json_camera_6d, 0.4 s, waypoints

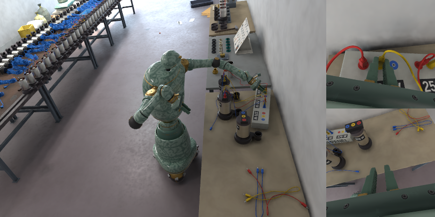R 163 16 1648, 75 59 30, -20 63 -75, 19. L 865 -148 2161, 78 62 -6, -52 59 -62, 12. Base. Camera 1428, -17 -78 -61
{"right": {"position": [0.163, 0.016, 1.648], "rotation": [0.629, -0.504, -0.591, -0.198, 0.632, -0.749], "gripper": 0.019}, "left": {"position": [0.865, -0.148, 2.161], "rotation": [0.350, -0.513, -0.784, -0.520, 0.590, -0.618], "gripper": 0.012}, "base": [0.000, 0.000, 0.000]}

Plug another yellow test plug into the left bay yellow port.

{"right": {"position": [0.166, 0.017, 1.647], "rotation": [0.631, -0.503, -0.590, -0.198, 0.631, -0.750], "gripper": 0.019}, "left": {"position": [0.867, -0.141, 2.166], "rotation": [0.357, -0.504, -0.786, -0.523, 0.589, -0.616], "gripper": 0.000}, "base": [0.000, 0.000, 0.000]}
